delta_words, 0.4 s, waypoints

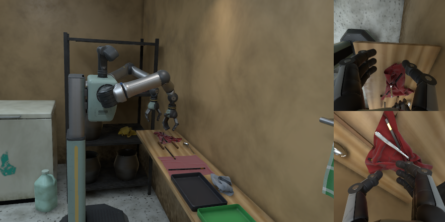R 63 604 2023, -1 100 -1, -89 -1 46, 30, tips 0 -25 145, 23 23 146, 0 23 147, -23 23 146. L -75 594 2218, 1 100 0, 96 -1 27, 59, tips 0 39 145, 23 -38 147, 0 -38 147, -23 -38 146. Base. Camera 691, 1 23 97, 100 -6 0

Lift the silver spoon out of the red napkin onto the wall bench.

R left 14 down 1 ccw 14 tipleft 1 open 7t500496500i500503500m500502500r500502500 L right 7 down 1 near 6 open 1t500500500i500500500m500499500r500499500 B500500500
